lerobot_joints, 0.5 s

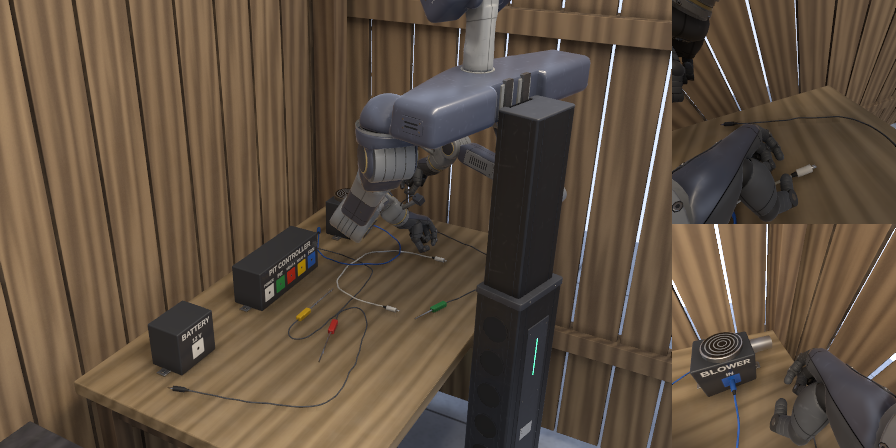R joints 93 30 -85 96 36 -53 33, 502 -334 132, 23 41 -88, 87 -50 -1, 12, tips 17 28 107, 17 66 108, 6 44 74, -10 40 66, -21 39 60. L joints -30 43 -46 35 78 -50 -35, 331 -262 29, -46 -11 -88, -24 97 0, 11, tips 17 -29 106, 18 -65 108, 6 -44 74, -10 -40 66, -21 -39 60. Torso joints 713. Base. Camera -852 1250 1048, 65 -62 -44, -70 -72 -1
{"right_j1.pos": 93.1, "right_j2.pos": 30.0, "right_j3.pos": -84.8, "right_j4.pos": 95.8, "right_j5.pos": 36.1, "right_j6.pos": -53.1, "right_j7.pos": 33.2, "right_grip.pos": 13, "right_thumb_x.pos": 17.2, "right_thumb_y.pos": 27.9, "right_thumb_z.pos": 106.6, "right_index_x.pos": 17.5, "right_index_y.pos": 66.1, "right_index_z.pos": 108.2, "right_middle_x.pos": 6.4, "right_middle_y.pos": 43.7, "right_middle_z.pos": 74.1, "right_ring_x.pos": -9.8, "right_ring_y.pos": 40.0, "right_ring_z.pos": 65.8, "right_little_x.pos": -21.1, "right_little_y.pos": 39.4, "right_little_z.pos": 59.7, "left_j1.pos": -30.4, "left_j2.pos": 43.5, "left_j3.pos": -46.0, "left_j4.pos": 35.0, "left_j5.pos": 78.2, "left_j6.pos": -49.9, "left_j7.pos": -34.5, "left_grip.pos": 11, "left_thumb_x.pos": 17.1, "left_thumb_y.pos": -28.5, "left_thumb_z.pos": 106.0, "left_index_x.pos": 17.5, "left_index_y.pos": -65.4, "left_index_z.pos": 107.5, "left_middle_x.pos": 6.2, "left_middle_y.pos": -43.6, "left_middle_z.pos": 74.0, "left_ring_x.pos": -9.8, "left_ring_y.pos": -40.2, "left_ring_z.pos": 66.1, "left_little_x.pos": -21.3, "left_little_y.pos": -39.2, "left_little_z.pos": 59.7, "t1.pos": 712.7, "forward.pos": 0.0, "left.pos": 0.0, "turn_left.pos": 0.0}

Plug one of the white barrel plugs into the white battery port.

{"right_j1.pos": 93.5, "right_j2.pos": 29.8, "right_j3.pos": -85.0, "right_j4.pos": 96.0, "right_j5.pos": 36.1, "right_j6.pos": -53.1, "right_j7.pos": 33.1, "right_grip.pos": 13, "right_thumb_x.pos": 17.2, "right_thumb_y.pos": 28.0, "right_thumb_z.pos": 106.6, "right_index_x.pos": 17.1, "right_index_y.pos": 66.6, "right_index_z.pos": 108.1, "right_middle_x.pos": 6.4, "right_middle_y.pos": 43.9, "right_middle_z.pos": 73.6, "right_ring_x.pos": -9.9, "right_ring_y.pos": 40.1, "right_ring_z.pos": 65.6, "right_little_x.pos": -21.7, "right_little_y.pos": 39.5, "right_little_z.pos": 59.2, "left_j1.pos": -31.1, "left_j2.pos": 42.3, "left_j3.pos": -46.0, "left_j4.pos": 35.5, "left_j5.pos": 77.8, "left_j6.pos": -48.7, "left_j7.pos": -34.2, "left_grip.pos": 11, "left_thumb_x.pos": 17.0, "left_thumb_y.pos": -28.5, "left_thumb_z.pos": 106.0, "left_index_x.pos": 17.9, "left_index_y.pos": -65.4, "left_index_z.pos": 107.5, "left_middle_x.pos": 6.0, "left_middle_y.pos": -43.5, "left_middle_z.pos": 73.7, "left_ring_x.pos": -9.9, "left_ring_y.pos": -40.1, "left_ring_z.pos": 65.6, "left_little_x.pos": -21.1, "left_little_y.pos": -39.2, "left_little_z.pos": 59.7, "t1.pos": 712.7, "forward.pos": 0.1, "left.pos": 0.0, "turn_left.pos": 0.0}
